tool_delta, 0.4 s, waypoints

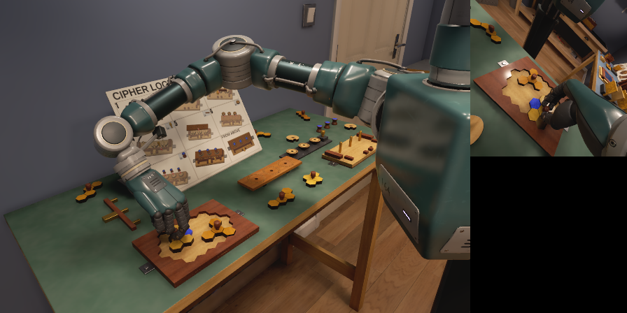R -140 427 539, 3 100 3, 84 0 -54, 9, tips 14 34 125, 24 57 126, 6 57 125, -10 41 64, -22 39 58. Base. Camera 461, -1 44 90, 100 3 0

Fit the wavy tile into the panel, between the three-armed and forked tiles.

R500500500500500500513t500493500i500509500m500509500r500500501l501500500 B500500500
